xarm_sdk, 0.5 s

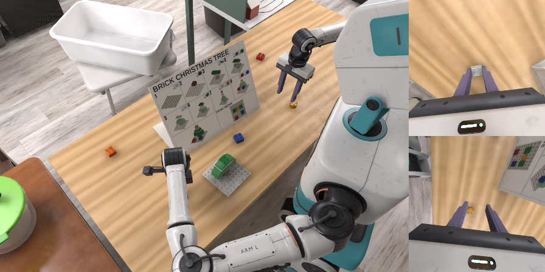R 319 -311 102, 0 0 -100, 97 -23 0, 54. L 465 243 13, 0 0 -100, 66 -75 0, 31. Base. Camera 168 575 1001, 30 -49 -82, -86 -51 0
right.set_servo_cartesian([319.2, -311.4, 101.5, 180.0, -0.1, 76.9])
right.set_gripper_position(357)
left.set_servo_cartesian([465.0, 243.3, 12.8, 180.0, 0.1, 41.0])
left.set_gripper_position(205)
base.move(0.0, 0.0, 0.0)

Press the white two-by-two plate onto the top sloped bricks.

left.set_servo_cartesian([453.9, 218.6, 50.0, 180.0, 0.1, 46.3])
left.set_gripper_position(141)
base.move(-0.1, 0.0, 0.0)
